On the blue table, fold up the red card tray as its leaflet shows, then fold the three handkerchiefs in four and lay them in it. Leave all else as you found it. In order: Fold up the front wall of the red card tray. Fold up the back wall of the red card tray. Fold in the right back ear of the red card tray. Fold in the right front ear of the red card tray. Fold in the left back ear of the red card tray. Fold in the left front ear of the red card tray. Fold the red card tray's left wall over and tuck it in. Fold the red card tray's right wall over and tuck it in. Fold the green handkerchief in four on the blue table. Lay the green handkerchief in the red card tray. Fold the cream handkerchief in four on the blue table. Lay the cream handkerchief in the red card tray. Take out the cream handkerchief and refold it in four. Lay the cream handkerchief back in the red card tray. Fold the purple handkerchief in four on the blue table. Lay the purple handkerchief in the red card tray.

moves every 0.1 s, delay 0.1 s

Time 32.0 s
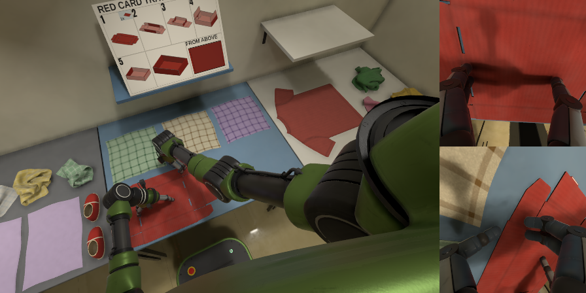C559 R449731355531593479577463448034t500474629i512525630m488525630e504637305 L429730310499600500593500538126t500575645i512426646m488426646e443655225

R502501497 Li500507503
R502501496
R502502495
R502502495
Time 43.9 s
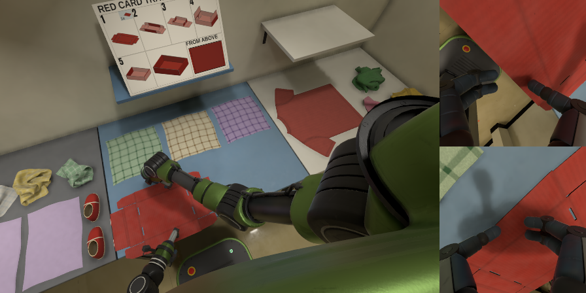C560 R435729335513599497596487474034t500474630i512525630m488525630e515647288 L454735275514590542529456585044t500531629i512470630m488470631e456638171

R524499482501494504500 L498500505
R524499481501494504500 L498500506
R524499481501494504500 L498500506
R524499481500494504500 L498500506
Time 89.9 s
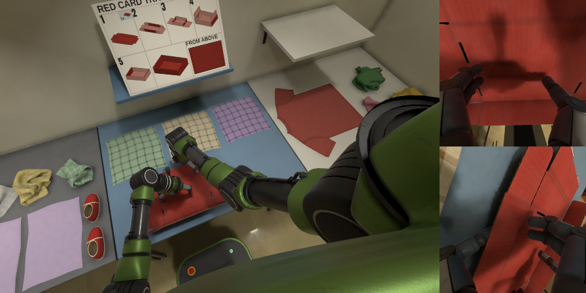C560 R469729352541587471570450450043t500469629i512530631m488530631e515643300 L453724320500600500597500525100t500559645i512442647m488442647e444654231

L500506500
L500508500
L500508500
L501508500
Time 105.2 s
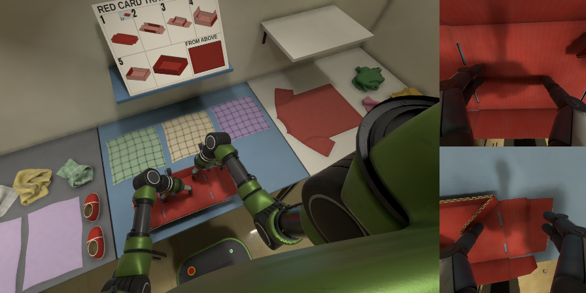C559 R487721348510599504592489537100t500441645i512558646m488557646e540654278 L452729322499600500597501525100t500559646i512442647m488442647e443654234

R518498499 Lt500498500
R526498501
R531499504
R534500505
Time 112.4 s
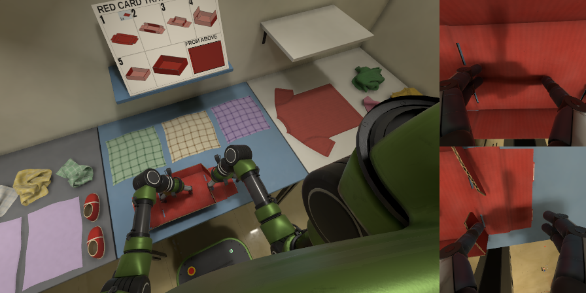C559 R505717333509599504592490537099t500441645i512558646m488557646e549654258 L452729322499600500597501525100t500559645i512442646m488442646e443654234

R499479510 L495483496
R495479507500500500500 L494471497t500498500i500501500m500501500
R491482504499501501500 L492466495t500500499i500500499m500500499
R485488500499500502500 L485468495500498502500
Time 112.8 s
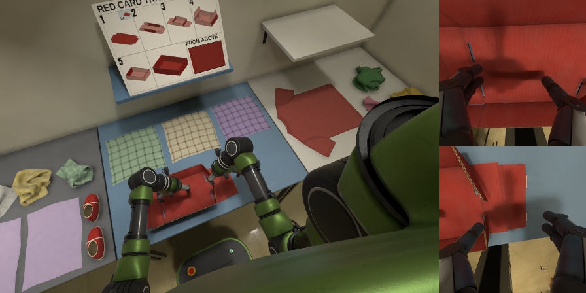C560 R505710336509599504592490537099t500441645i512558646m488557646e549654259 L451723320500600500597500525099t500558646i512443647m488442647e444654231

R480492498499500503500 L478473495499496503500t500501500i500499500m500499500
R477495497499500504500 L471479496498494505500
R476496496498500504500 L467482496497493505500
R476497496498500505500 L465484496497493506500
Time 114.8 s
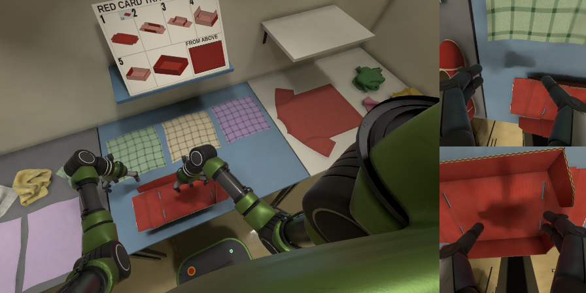C560 R470715328501600500593500537099t500441645i512558646m488557646e543655270 L396714330491600496593510537100t500559645i512442647m488442647e428649251

hold
hold
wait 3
R501499498
hold
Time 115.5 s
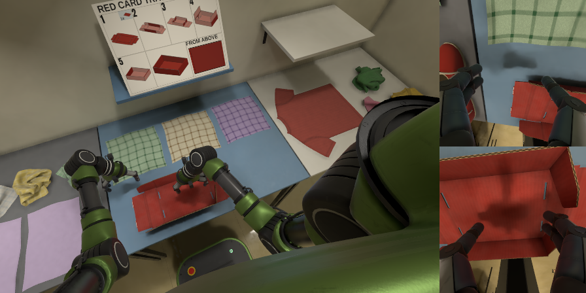C560 R469716327500600500593500537099t500441645i512558646m488557646e543655270 L395715331491600496593510537100t500559645i512442647m488442647e427648252

hold
hold
hold
R501502499 L501502499
R501505499 L502505499
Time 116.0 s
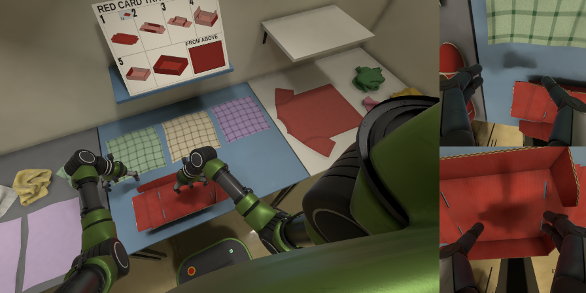C560 R470716327500600500593500537099t500441645i512558646m488557646e544655270 L395715331491600496593510537100t500559645i512442647m488442647e427648252

R501510499 L503509499
R500514499 L503512498
R500518499 L503516498
R500520498 L504518498
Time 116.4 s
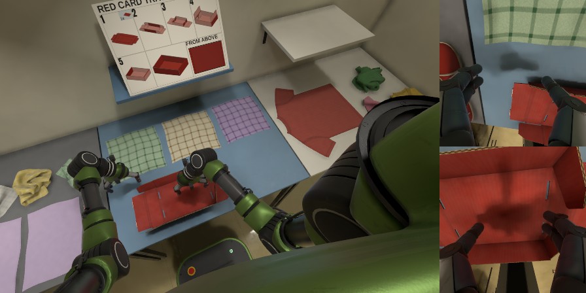C560 R469721327500600500593500537099t500441645i512558646m488557646e543655270 L396719330491600496592510537100t500559645i512442647m488442647e428648252

R500520498 L504518498
R500518498 L504516498
R500514499 L503513498
R501509499501501501500 L502509499
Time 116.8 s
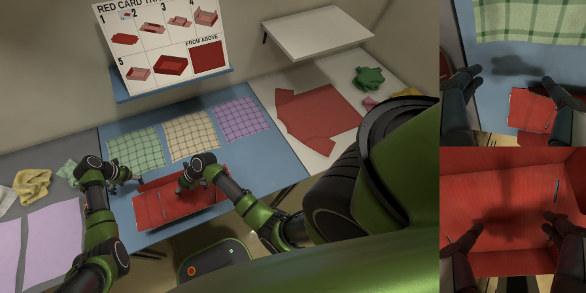C560 R469727327500600500593500537099t500441645i512558646m488557646e543655271 L397725330491600496593510537100t500559645i512442647m488442647e428648252

R501505499
L501501499
R500500499500500500500
hold
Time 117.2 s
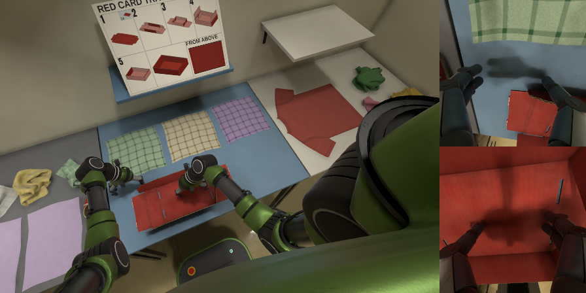C560 R469729327500600500593500536099t500441645i512558646m488557646e543655270 L397727330491600496593510537100t500559645i512442647m488442647e428648253

hold
R501500500
R501501500
R501503499
R501504499
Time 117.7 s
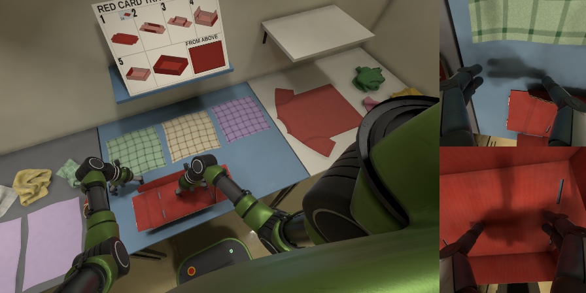C560 R469729327500600500593500537099t500441645i512558646m488557646e543655270 L397727330491600496593510537100t500559645i512442647m488442647e428648252

R501505499
R501505499
Rm500500501
Ri500499501m500500501
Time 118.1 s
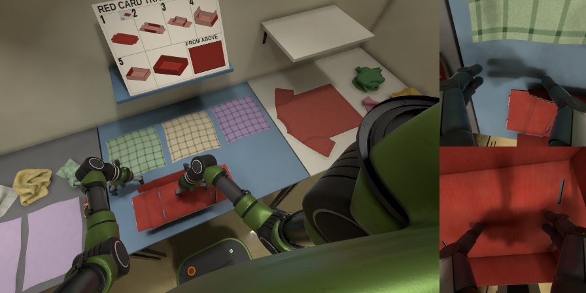C560 R469729327500600501593500536100t500441645i512559646m488558646e542655271 L397727330491600496593510537100t500559645i512442647m488442647e427648253

R501503499t500499500
Rm500500501
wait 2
L501497492
L501495484
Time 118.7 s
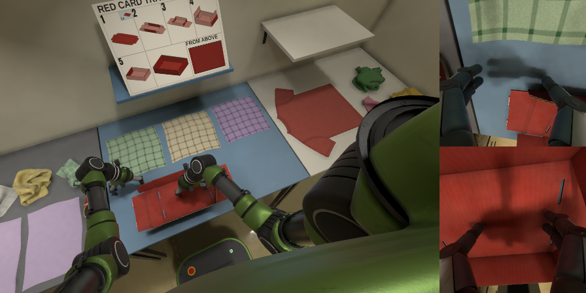C560 R469729327501600500593499536100t500441645i512559647m488558647e542655271 L397727330491600496593510537100t500559645i512442647m488442647e428648252

Ri500498501 L503493479
L505492478
L508492479
L511492480
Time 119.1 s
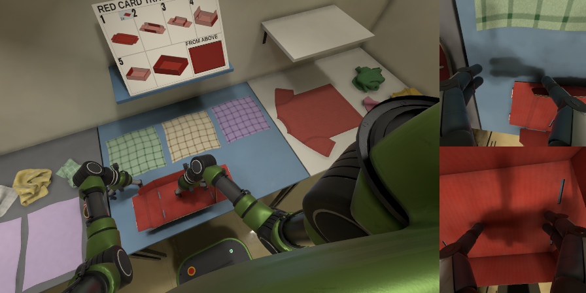C560 R469729327501600501593499536100t500441645i512559647m488558647e542655271 L398724323491600496592510537100t500559645i512442647m488442647e431651245

L515492482
Ri500497500 L518492484
Rm500499500 L521492486
L524493489
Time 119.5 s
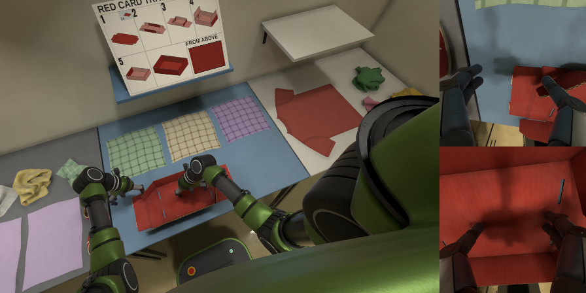C560 R469729327501600501593499536100t500441645i512559647m488558647e542655271 L403722317491600496592510537100t500559646i512442647m488442647e436653238

L525495492
Rm500499501 L526496496t500501500
L526497500
Rt500499501 L526498504
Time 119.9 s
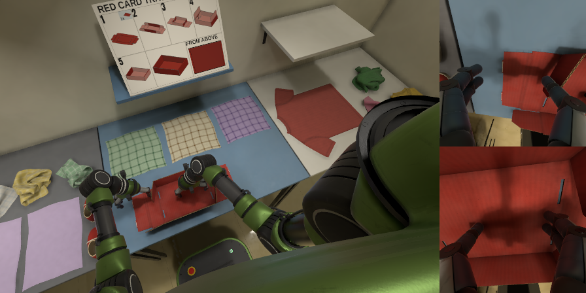C560 R469729327501600500593499536100t500441645i512558646m488558646e542655271 L411720315491599496592510537100t500559646i512442647m488442647e439654234

L524499508
L522500510
Rt500499500 L519501512
Rt500501500 L516501512
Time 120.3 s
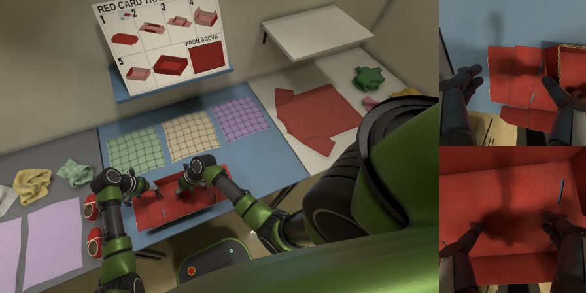C560 R469729327500600500593500536100t500441646i512557647m488558647e542655271 L420720318491599496592510537100t500559646i512442647m488442647e440654234

Rt500505500i500496500m500496500 L513502513
Rt500507501i500494501m500494501 L511502512500500500500
R502503499 L508502511
Rt500505501i500496501m500495501 L506502510
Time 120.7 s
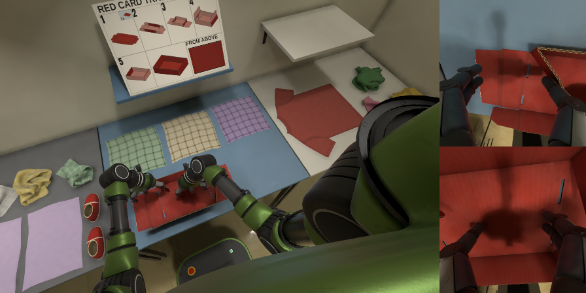C560 R469729327500600500593500536098t500442646i512556647m488558647e542655271 L424721322491599496593510536100t500559646i512442647m488442647e440654237

Rt500502500i500498500m500497500 Lt500501499
Rt500500499i500499500m500498500
Ri500500501m500499500
Ri500501501
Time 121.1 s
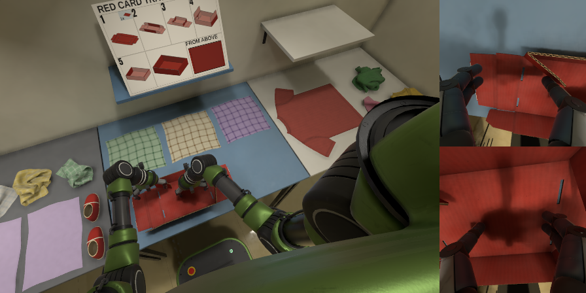C560 R469729327500600500593500536096t500443646i512556646m488557647e542655271 L425721324491599496593510537101t500559645i512442647m488442647e440653238

R501503499t500499500i500501500
hold
Rm500501500 L499499497
R501504499i500501500 L496498493t500500501
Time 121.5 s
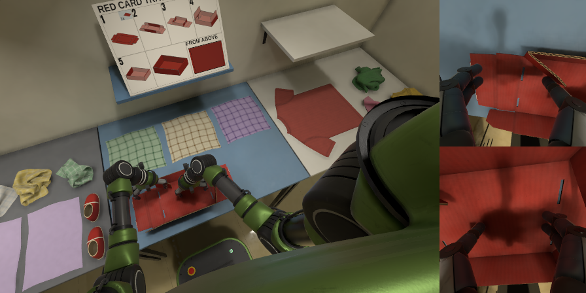C560 R469729327500600501593499536096t500443646i512556647m488557647e542655271 L425721324491599496593510537101t500560645i512442647m488442647e440653238

Rt500499500 L492497488
L487496483
L481496482
L477497481
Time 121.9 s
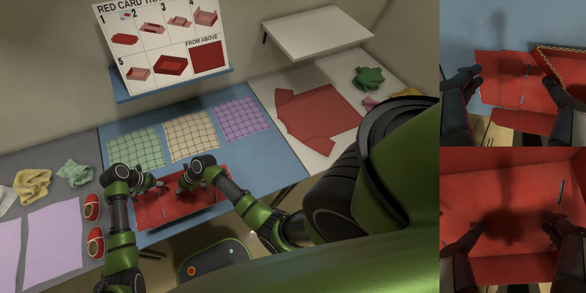C560 R469729327500600500593500536097t500443646i512556646m488557646e542655271 L422720320491599496593510537101t500560646i512442647m488442647e440654235

L475498481
L475499479
L477499477
R502503499 L480498475500501501500
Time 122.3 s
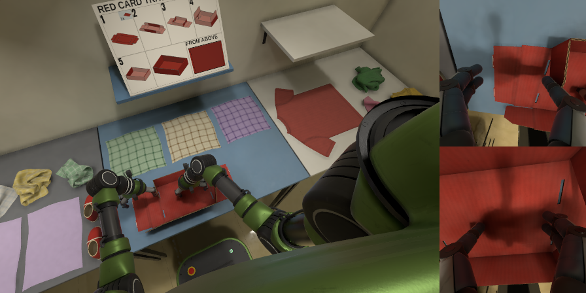C560 R469729327500600500593500536097t500443646i512556646m488557646e542655271 L413720313491600496593510537101t500560646i512442647m488442647e440654231

L486496472500505501500
L493493470500509501500
L497491468499511500500
L499491467499511500500
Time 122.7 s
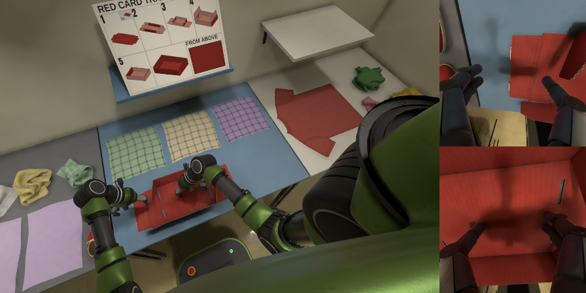C560 R469729327500600500593500536097t500443646i512556646m488557646e542655271 L409718305490599497594510532101t500560646i512442647m488442647e442655227

R502504499 L501492467499512500500
L503493467500513500500
L508494468500516500500
L512497469499517500500
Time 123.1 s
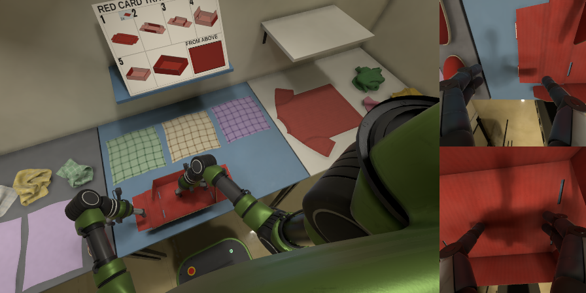C560 R469729327500600500593500536097t500443646i512556646m488557646e542655271 L409716293490599499598510518101t500560646i512442647m488442647e446655221

L514500471499518500500
L515504474499516500500
L515513480500512500500
L515520487500508500500
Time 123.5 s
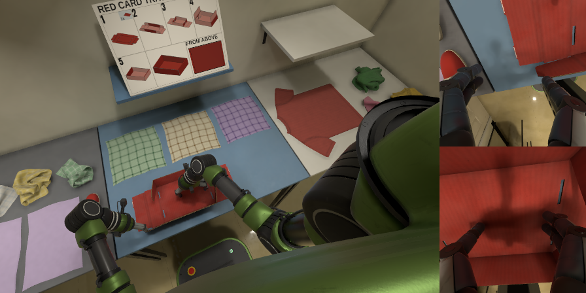C559 R469729327500600500593499536097t500443646i512556646m488557646e542655272 L413716282490600501599510495101t500560646i512442647m488442647e452654212

L513524495
L511523501
L508518504
L506513504
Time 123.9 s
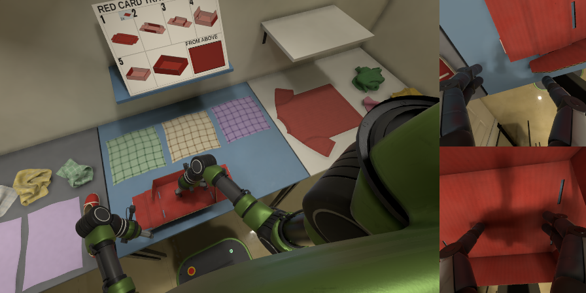C559 R469729327500600501593499536097t500443646i512556646m488557646e542655272 L418724281490599501599510490101t500560646i512442647m488442647e452654211

L503507502
L502503501
hold
L501500500
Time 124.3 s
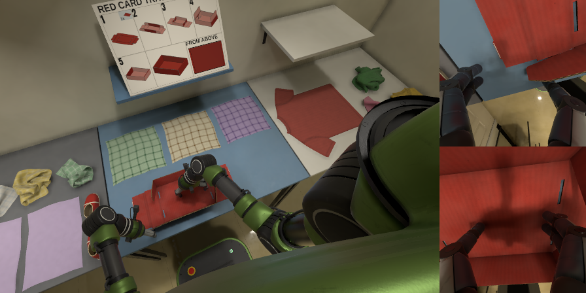C559 R469729327500600500593499536097t500443646i512556646m488557646e542655272 L419726282490600501599510490101t500560646i512442647m488442647e452654211

hold
L499499501
L494497506
L489495512
L486493517
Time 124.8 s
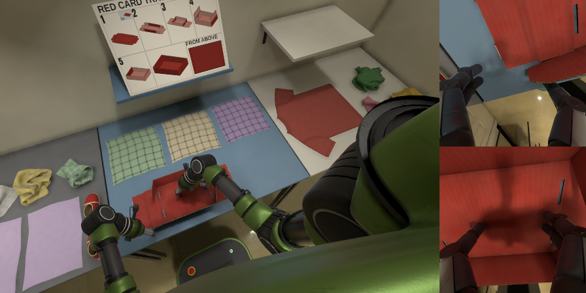C559 R469729327500600501593499536097t500443646i512556646m488557646e542655272 L417726283490600501599510490101t500560646i512442647m488442647e451654213

L487492520
L491492522
L495493522t500499500
L499493523500498501500
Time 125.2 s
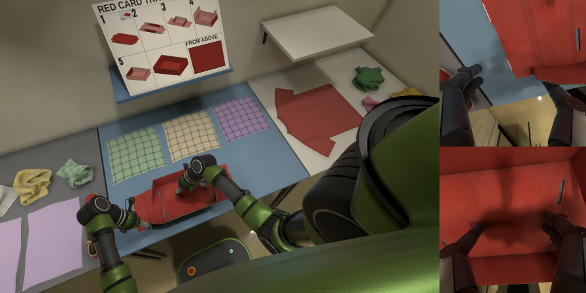C559 R469729327500600500593499536097t500443646i512556646m488557646e542655271 L413723291490600501599510490101t500560646i512442647m488442647e447655220

L502493522500496500500
L506493520500493500500
L509494518500490500500t500500499
L514495516500488500500
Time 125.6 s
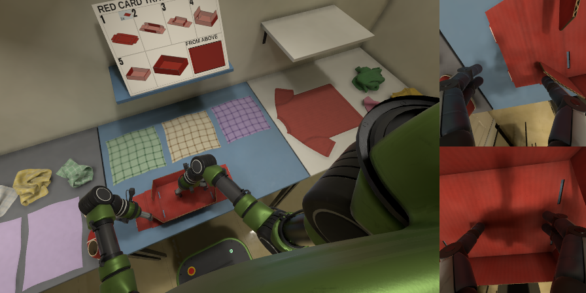C559 R469729327500600500593499536097t500443646i512556646m488557646e542655271 L415721298490599500599510497100t500559646i512442647m488442647e444655224

L517496513500487500500
L521496510501487500500
L523498507501487500500
R502503499 L524499503500488500500t500501500
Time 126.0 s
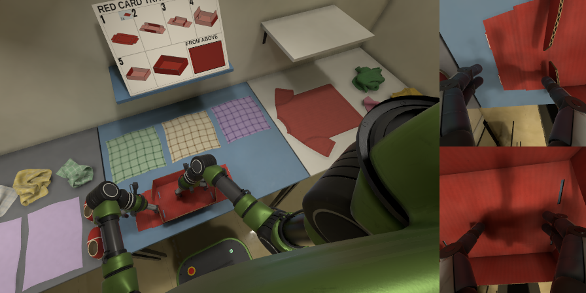C560 R469729327500600500593499536097t500443646i512556646m488557646e542655271 L421720302490599498599511513100t500558645i512442647m488442647e445655222

L524500501500488500500
L523501498500489500500
R502504499 L522502496501490500500
L520502494501491500500t500501501
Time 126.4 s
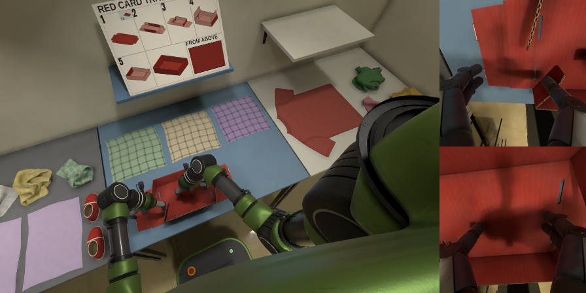C560 R469729327500600500593499536097t500443646i512556646m488557646e542655271 L429720302490599496596511526100t500559645i512442647m488442647e446655218

L518502493501492500500
L515502492500493500500
L512502493500495500500
R502503499 L508501495
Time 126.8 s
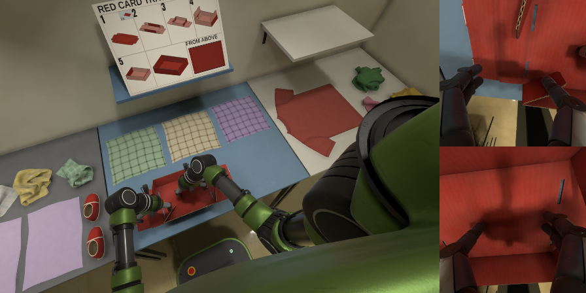C559 R469729327500600500593499536097t500443646i512556646m488557646e542655272 L434721300490599496593511535101t500559646i512442647m488442647e447654214

hold
R502504499
Lt500500499
hold
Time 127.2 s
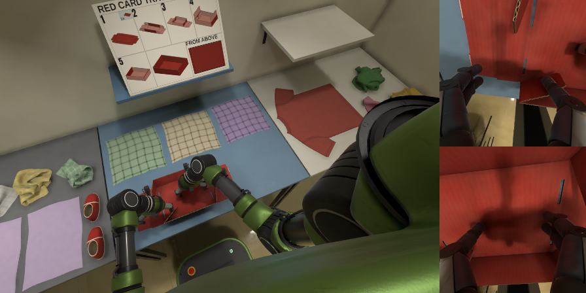C560 R469729327500600500593499536097t500443646i512556646m488557646e542655271 L435721299490599496593511535101t500559646i512442647m488442647e447654213

hold
hold
hold
L498499500t500494500i500505500m500505500
L494498501t500487500i500511500m500512500
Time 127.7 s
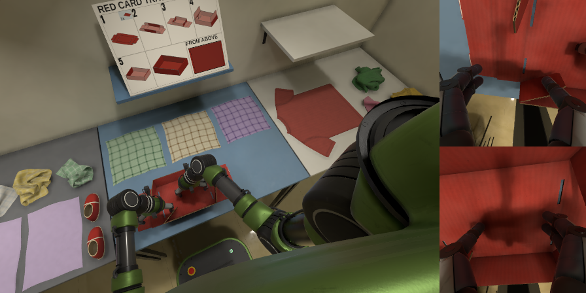C559 R469729327500600500593499536097t500443646i512556646m488557646e542655271 L435721299490599496593511535100t500559645i512442647m488442647e447654213

L488497502500499500500t500487500i500511500m500512500
L483497503t500487494i500511497m500512497
L478497502t500487488i500512492m500512491
L476497500t500487485i500513487m500513485
